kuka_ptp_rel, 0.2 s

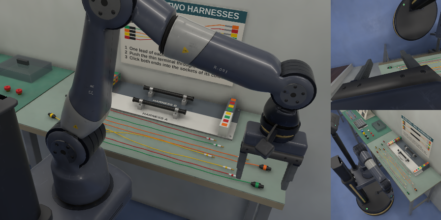R joints 80 23 80 0 77 -90, 133 -431 227, 0 0 -100, -17 99 0, 82. Torso joints 456. Base. Camera -381 -430 691, 76 34 -55, 44 -89 6

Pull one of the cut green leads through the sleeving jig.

PTP_REL {A1 -6.24, A2 -2.05, A3 6.59, A4 -0.09, A5 -4.58, A6 -4.48}
GRIP(42.2)
